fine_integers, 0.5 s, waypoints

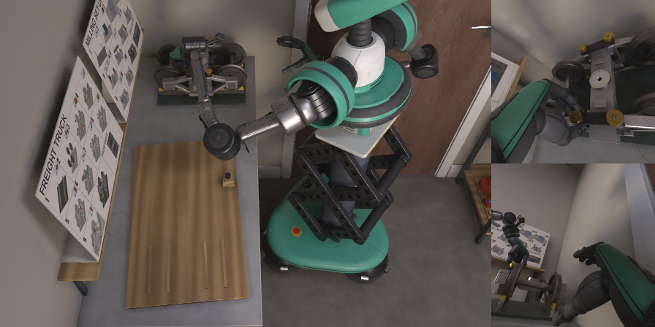R 363 -97 90, 70 69 -15, 29 -9 95, 96, tips 15 -12 123, 21 106 124, 4 106 125, -13 107 122, -28 104 102. L 550 214 142, 0 0 -100, -92 39 0, 19, tips 16 -29 124, 24 -62 125, 6 -63 125, -10 -41 66, -22 -39 60. Base. Camera -401 1117 1299, 37 -48 -79, -79 -61 -1
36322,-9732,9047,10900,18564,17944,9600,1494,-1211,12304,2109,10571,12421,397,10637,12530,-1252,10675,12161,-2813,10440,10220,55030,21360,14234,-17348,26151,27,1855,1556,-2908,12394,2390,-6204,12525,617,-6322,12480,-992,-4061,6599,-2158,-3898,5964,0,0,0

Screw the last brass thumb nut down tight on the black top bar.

36318,-9699,9054,10897,18564,17941,9600,1492,-1200,12307,2113,10562,12425,393,10631,12533,-1256,10666,12164,-2815,10434,10224,54965,21356,14217,-10165,29740,-23,5,1621,-5183,11658,2143,-4988,12078,565,-5233,12021,-987,-4063,6017,-2094,-3962,5506,-9,7,5
